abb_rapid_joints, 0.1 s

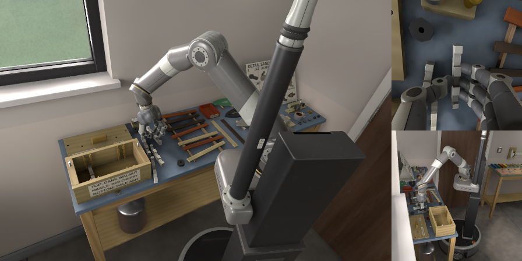R joints -55 45 -6 92 -24 56 104, 462 414 39, 10 -18 -98, 46 -86 21, 9, tips 0 -18 175, 30 15 178, 0 14 178, -30 15 178. Torso joints 820. Base. Camera -501 416 866, 76 -17 -63, -13 -99 11
MoveAbsJ [-55.3,45.2,-5.9,92.3,-24.0,56.0,104.5], vmax, fine, tool0;
g_MoveTo 8.7;
Set_thumb [0.0,-17.7,175.1];
Set_index [30.3,14.6,177.8];
Set_middle [0.0,14.3,177.6];
Set_ring [-30.3,14.7,177.6];
Set_torso [820.2];
Set_base [0.0,0.0,0.0];

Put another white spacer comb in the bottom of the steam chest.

MoveAbsJ [-55.5,43.2,-6.2,92.2,-24.6,58.5,103.2], vmax, fine, tool0;
g_MoveTo 0.0;
Set_thumb [0.0,-6.1,170.1];
Set_index [30.3,7.7,175.2];
Set_middle [0.0,7.5,174.9];
Set_ring [-30.3,7.1,175.0];
